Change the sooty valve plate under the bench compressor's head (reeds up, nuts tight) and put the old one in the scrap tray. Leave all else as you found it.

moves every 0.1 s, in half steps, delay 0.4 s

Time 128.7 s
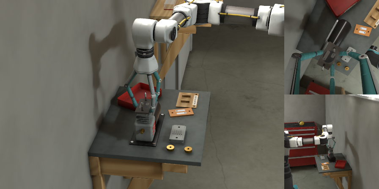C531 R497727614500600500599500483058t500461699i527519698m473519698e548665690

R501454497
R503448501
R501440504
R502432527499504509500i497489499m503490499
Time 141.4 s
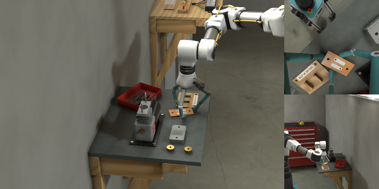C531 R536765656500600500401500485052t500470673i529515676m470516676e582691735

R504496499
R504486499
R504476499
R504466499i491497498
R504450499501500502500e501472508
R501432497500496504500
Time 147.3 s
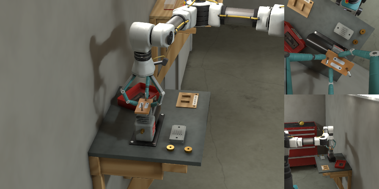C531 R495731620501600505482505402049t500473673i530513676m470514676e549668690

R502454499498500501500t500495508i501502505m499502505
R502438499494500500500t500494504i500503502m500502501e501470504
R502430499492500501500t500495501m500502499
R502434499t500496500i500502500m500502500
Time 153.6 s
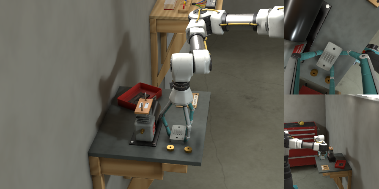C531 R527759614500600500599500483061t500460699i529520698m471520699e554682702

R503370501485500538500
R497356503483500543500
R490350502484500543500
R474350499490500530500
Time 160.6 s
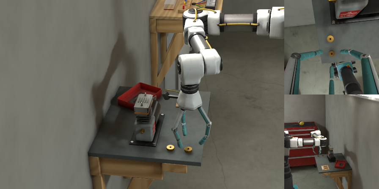C531 R533749590500600500571500570071t500458699i536521699m464521699e546675681

hold
hold
R502512499t500502500i498499500m502498500
R500526500t500508500i493496500m507496500
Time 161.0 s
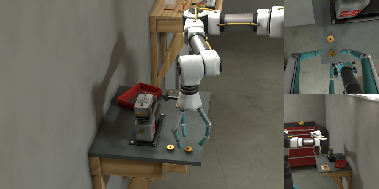C531 R533750590500600500571500570071t500458699i536521699m464521699e546674681

R500540500t500512500i490494500m510494500
R499540498t500512500i490494500m510494500
R501536497t500502500i497499500m503498500
R503528497t500506499i492495498m508495498
Rt500503500i497498500m503498500
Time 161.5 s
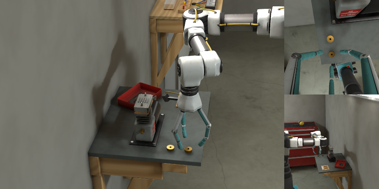C531 R533752591500600500571500570060t500464699i532518699m468518700e546676681

Rt500503500i497498500m504498500
Rt500500501i501501501m499501501
R502500499t500503499i496498499m504498499
Rt500500501i500500501m499501500
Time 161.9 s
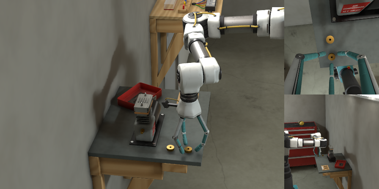C531 R533758591500600500571500570039t500474699i522513698m478512699e547679681

Rt500499500
Ri502501501m498501501
hold
hold
Rt500502500i497498500m502499500
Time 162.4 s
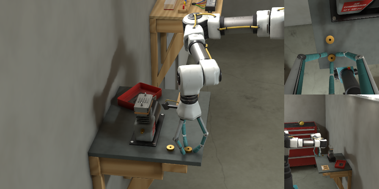C531 R533759591500600500571500570037t500475700i521512700m479512699e547679681

Rt500504501i495497500m505497500
Ri495497500
Rt500505500i496498500m505497500
Rt500503499i497498499m502499499
Rt500507498i492495498m507496498
R501496497t500510497i487493496m512493496
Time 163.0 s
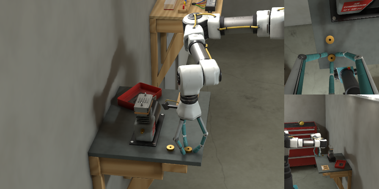C531 R533759591500600500571500570029t500478700i517510700m482510700e547679681

R501486497t500510497i486492495m514492495
R501472497498500501500t500510497
R502446499496500506500
R503420501494500511500t500508498i490494496m510494497
R500386504486500525500t500506498i492495497m508495497
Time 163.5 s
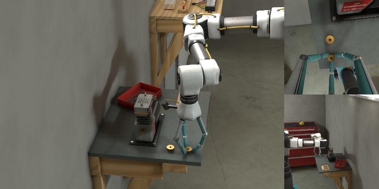C531 R533759591500600500572500570021t500482699i514508699m485508699e547679681

R497362508478500537500
R486348514476500542500
R476344520477498541500t500507498i491494496m509494497e527432573
R454348525486498529500t500508498i490493496m510493496e524428557
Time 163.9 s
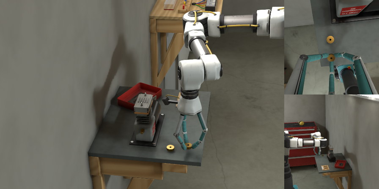C531 R532750591497600498571504570021t500482699i514508699m485509699e547674684

R432360529494498517500t500509497i488493495m511493495
R402382534506500500500t500510497m512492495
R378408539515500483500
R362440543524500467500i488492495
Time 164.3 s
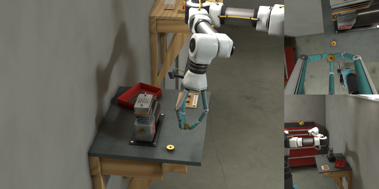C531 R528728592476596485568527568021t500482699i514508699m485509699e550664695

R360470542524500456500
R377498537520500458500
R403520532515500466500
R438530522
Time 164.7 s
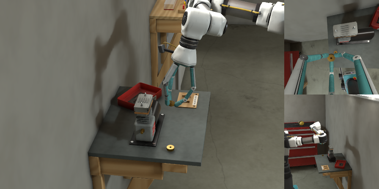C531 R513710598476596488568526569021t500483699i514508699m485508699e551655693

R467532515505500491500
Rt500506498i492495497m507495497
R498512501
hold
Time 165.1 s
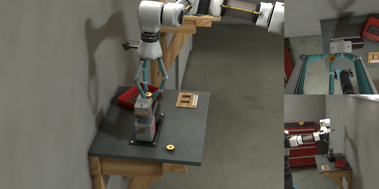C531 R495710604498600499571503571021t500482699i514508699m485508699e547654680

Ri493495497
hold
hold
R502504499
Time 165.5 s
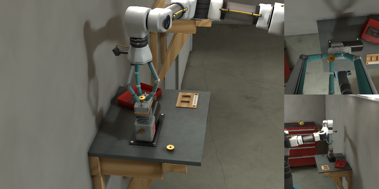C531 R493713606500600500570500571021t500482699i514508699m485508698e547656679

R501512502e499504503
R501518502e500506504
R500518500500508500500
R502512499500546500500
R504506499500592500500
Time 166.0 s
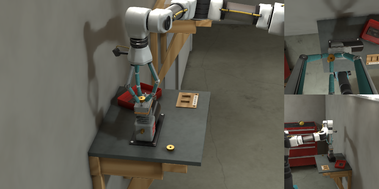C531 R493714606500600500571500571022t500482699i514508699m485508698e547656679

R504502499500628500500e500496500
R504500499500646500500i492494497m509494497
R504498499500654500500t500508498i490493497m510493497e503486501
R504498499500656500500t500509498i489492496m512492496
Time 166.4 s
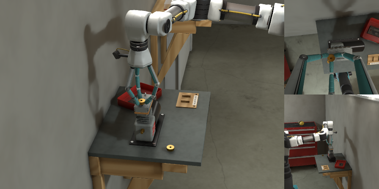C531 R492717606500600500578500563022t500482698i514508699m485508698e547657680

R503498497500656500500i488492496m512491496
R503498497500656500500e501488497
R503498497500656500500t500509497
R503498497500658500500e504480499
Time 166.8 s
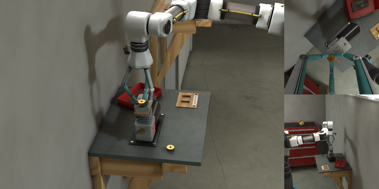C531 R493717606500600500600500492021t500483698i514508699m485509699e547655680

R503498497500658500500
R503498497500658500500t500506498i492495497m507493497
R501498497500656500500i491495497m507492497e503486497
R501498497500656500500t500508498i490494496m509491496
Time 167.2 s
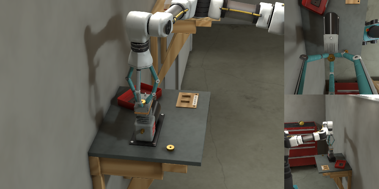C531 R493717606500600500561500421021t500483699i514507699m486509699e547653680

R501498497500656500500t500509498i488493496m511491496
R501498497500656500500i488493495e502486493
R501498497498656501500t500509497
R501498497498656501500t500506498i492495497m507493497e505476496
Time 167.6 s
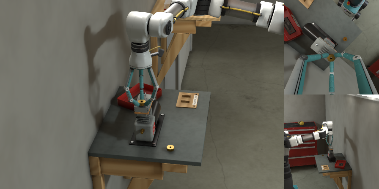C531 R493717605499600500482500402021t500482698i514508699m485509699e548650680

R501496497498656501500i491495497
R502498499499658498500i492495497
R502498499499658498500e504480494
R502498499500658500500
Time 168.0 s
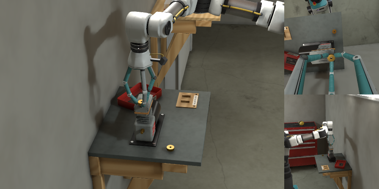C531 R492717605499600500415500447021t500482699i514508699m485508699e548648679

R502496499500656500500
R502496499500656500500
R502496499498656501500e506474493
R502498499500650500500t500507498i490495497m508492497
